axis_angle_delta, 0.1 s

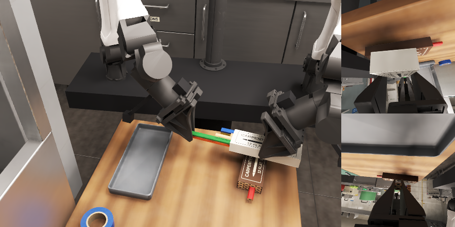R 361 -42 56, 21 73 -65, -97 24 -3, 12. L 383 128 62, -14 -72 -68, 97 -23 5, 50. Camera 909 -2 570, -77 -11 -63, -14 99 -1

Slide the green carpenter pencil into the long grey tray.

right position: -0.6 -3.1 0.0; rotation: -0.74 0.49 0.47 0.2; gripper: 0.9
left position: 0.0 0.0 0.0; rotation: -0.35 -0.94 0.00 0.1; gripper: 4.8
